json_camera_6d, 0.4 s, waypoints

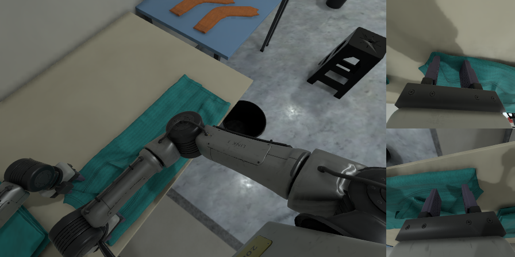R -241 290 522, 0 40 92, -60 73 -32, 46. L -420 189 612, 0 40 92, 64 -71 31, 44. Base. Head -37 66. Camera 653, 0 -40 -92
{"right": {"position": [-0.241, 0.290, 0.522], "rotation": [0.798, 0.552, -0.241, -0.602, 0.732, -0.318], "gripper": 0.046}, "left": {"position": [-0.420, 0.189, 0.612], "rotation": [-0.769, -0.585, 0.257, 0.639, -0.705, 0.306], "gripper": 0.044}, "base": [0.000, 0.000, 0.000], "head": [-0.648, 1.157]}

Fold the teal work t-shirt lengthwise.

{"right": {"position": [-0.245, 0.318, 0.549], "rotation": [0.769, 0.586, -0.257, -0.640, 0.706, -0.305], "gripper": 0.046}, "left": {"position": [-0.420, 0.191, 0.615], "rotation": [-0.770, -0.584, 0.257, 0.639, -0.705, 0.309], "gripper": 0.044}, "base": [0.000, 0.000, 0.000], "head": [-0.648, 1.157]}
